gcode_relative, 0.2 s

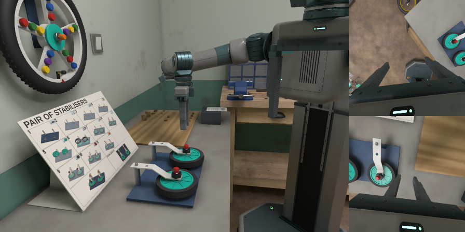R 486 -245 122, 1 0 -100, -70 -72 -1, 43. L 562 300 304, 0 0 -100, 26 -97 0, 128. Base. Camera 978 519 442, -48 -83 -29, -86 51 -4

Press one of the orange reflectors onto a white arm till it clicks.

T1 G91 G1 X-27.5 Y-45.5 Z-1.1
T2 G91 G1 X0.1 Y-0.4 Z0.0
